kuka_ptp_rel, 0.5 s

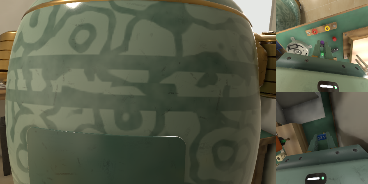R joints 105 47 -105 71 -101 70 -26, 662 -335 92, 29 16 -94, 48 -88 0, 27. L joints 73 13 -60 88 113 -140 29, 524 53 70, 0 1 -100, 100 3 0, 12. Torso joints 239. Base. Camera -341 -82 389, 95 18 -24, 18 -98 -1

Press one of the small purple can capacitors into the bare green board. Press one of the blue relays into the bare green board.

R: PTP_REL {A1 15.08, A2 1.62, A3 -2.80, A4 5.97, A5 -0.74, A6 12.21, A7 3.16}
R: GRIP(1.0)
L: PTP_REL {A1 4.93, A2 4.04, A3 -2.86, A4 1.64, A5 4.76, A6 1.93, A7 -22.79}
L: GRIP(0.2)
